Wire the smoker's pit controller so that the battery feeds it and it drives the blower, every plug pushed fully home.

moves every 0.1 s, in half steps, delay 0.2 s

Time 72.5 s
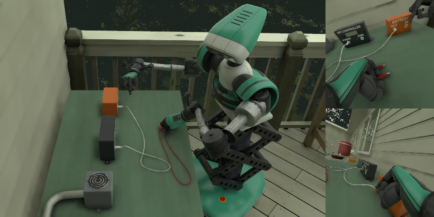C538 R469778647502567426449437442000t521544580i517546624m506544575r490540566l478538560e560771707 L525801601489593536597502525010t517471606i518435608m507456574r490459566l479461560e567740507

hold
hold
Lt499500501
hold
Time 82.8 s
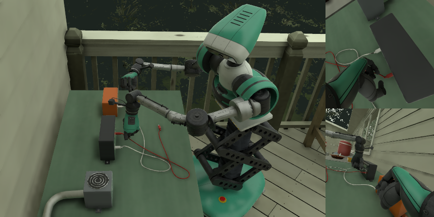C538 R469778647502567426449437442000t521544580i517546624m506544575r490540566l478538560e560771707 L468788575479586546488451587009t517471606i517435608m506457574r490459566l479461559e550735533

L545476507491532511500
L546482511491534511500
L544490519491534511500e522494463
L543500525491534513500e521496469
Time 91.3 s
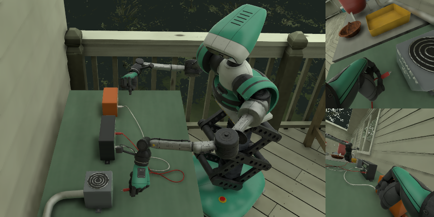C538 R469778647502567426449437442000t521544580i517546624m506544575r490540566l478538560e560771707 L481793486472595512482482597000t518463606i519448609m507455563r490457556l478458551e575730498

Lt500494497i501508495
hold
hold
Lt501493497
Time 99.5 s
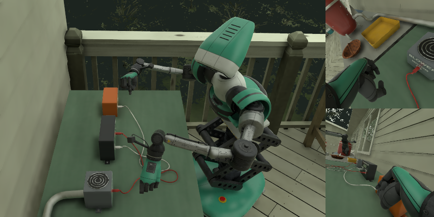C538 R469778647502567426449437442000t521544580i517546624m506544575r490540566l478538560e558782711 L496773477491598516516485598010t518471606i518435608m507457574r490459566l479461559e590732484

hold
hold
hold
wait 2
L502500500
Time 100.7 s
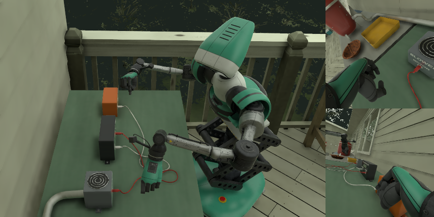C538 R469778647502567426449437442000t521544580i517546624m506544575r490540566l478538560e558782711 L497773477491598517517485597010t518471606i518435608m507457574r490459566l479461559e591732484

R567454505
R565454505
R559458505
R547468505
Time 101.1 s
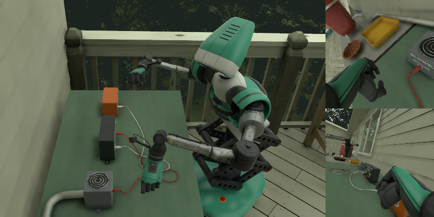C538 R482769648501568426449437442000t521544580i517546624m506544575r490540566l478538560e567782712 L497773477491598517517485597010t518471606i518435608m507457574r490459566l479461559e591732484

R534476502
R518488500
R506496499
hold
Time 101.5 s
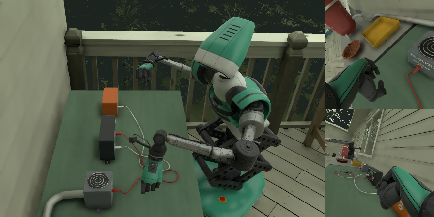C538 R490763648501568426449437442000t521544580i517546624m506544575r490540566l478538560e574783712 L497773477491598517517485597010t518471606i518435608m507457574r490459566l479461559e591732484

hold
hold
hold
hold
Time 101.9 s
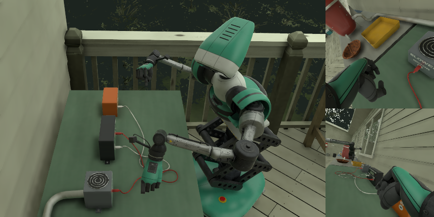C538 R491763648501568426449437441000t521544580i517546624m506544575r490540566l478538560e575783712 L497773477491598517517485597010t518471606i518435608m507457574r490459566l479461559e591732484

hold
hold
hold
hold
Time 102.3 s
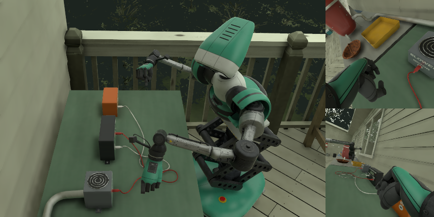C538 R491763648501568426449437441000t521544580i517546624m506544575r490540566l478538560e575783712 L497773477491598517517485597010t518471606i518435608m507457574r490459566l479461559e591732484

hold
hold
hold
hold
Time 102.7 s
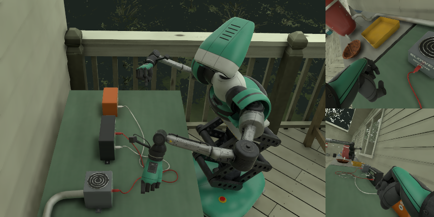C538 R491763648501568426449437441000t521544580i517546624m506544575r490540566l478538560e575783712 L497773477491598517517485597010t518471606i518435608m507457574r490459566l479461559e591732484

done
